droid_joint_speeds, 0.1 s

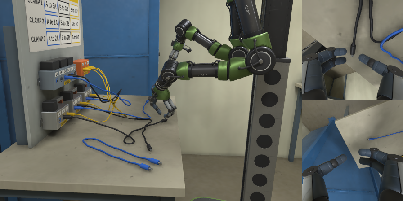R joints 6 -17 137 -37 -95 -102, 400 -310 222, 34 2 -94, -3 100 1, 26, tips 0 -22 130, 12 21 130, -12 21 131. L joints -2 -28 114 29 -55 150, 323 142 33, -9 -18 -98, 90 -44 0, 26, tips 0 22 130, 12 -21 131, -12 -21 131. Torso joints 770. Base. Camera 23 1288 405, 29 -92 -25, -95 -30 1

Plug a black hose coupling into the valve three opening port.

[0.00, 0.00, 0.00, 0.00, 0.00, 0.00, 0.80, 0.000, 0.000, 0.000, 0.000, 0.000, 0.000, 0.000, 0.000, 0.000, 0.03, 0.04, -0.15, 0.08, 0.05, -0.14, 0.80, 0.000, 0.000, 0.000, 0.000, 0.000, 0.000, 0.000, 0.000, 0.000, 0.000, 0.000, 0.000, 0.00]
